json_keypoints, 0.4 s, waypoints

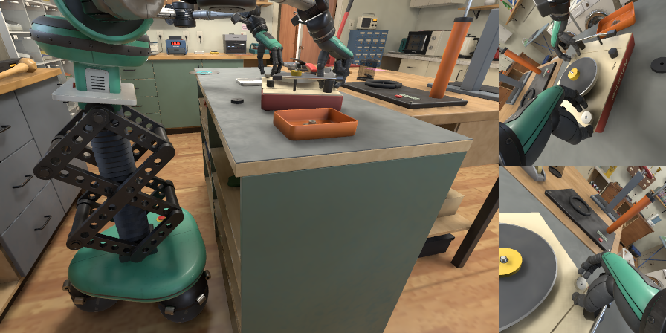R 619 -279 929, -1 0 -100, 100 -3 -1, 37, tips 15 21 124, 23 74 125, 6 71 125, -10 41 62, -22 40 56. L 542 -27 937, 0 1 -100, -43 90 1, 35, tips 15 -22 124, 24 -72 125, 7 -72 125, -10 -41 62, -22 -39 55. Base. Camera 72 -900 1057, 37 80 -47, 91 -41 1
{"right": {"points": [620.9, -279.1, 1048.7, 590.9, -278.1, 929.1, 648.0, -279.8, 928.3], "thumb": [14.6, 20.6, 124.0], "index": [23.5, 74.3, 125.2], "middle": [5.9, 71.2, 125.1], "ring": [-9.8, 40.8, 61.8], "little": [-21.6, 39.7, 55.9]}, "left": {"points": [541.4, -28.3, 1056.6, 529.5, -2.1, 936.9, 553.6, -52.1, 936.4], "thumb": [15.5, -21.6, 124.4], "index": [23.9, -72.3, 125.4], "middle": [6.8, -71.7, 125.2], "ring": [-9.8, -40.8, 61.6], "little": [-21.9, -39.4, 55.2]}, "base": [0.0, 0.0, 0.000]}

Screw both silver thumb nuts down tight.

{"right": {"points": [621.9, -279.9, 1048.0, 599.7, -298.1, 928.2, 642.0, -261.7, 927.8], "thumb": [14.8, 21.4, 124.0], "index": [24.0, 72.6, 124.9], "middle": [6.3, 71.7, 125.1], "ring": [-9.8, 40.6, 65.0], "little": [-21.7, 39.9, 58.2]}, "left": {"points": [542.8, -28.6, 1050.2, 516.0, -17.4, 930.6, 567.2, -37.8, 929.9], "thumb": [15.2, -22.1, 124.4], "index": [24.0, -72.7, 125.4], "middle": [6.8, -71.9, 125.1], "ring": [-9.8, -41.0, 64.6], "little": [-20.9, -39.6, 58.0]}}
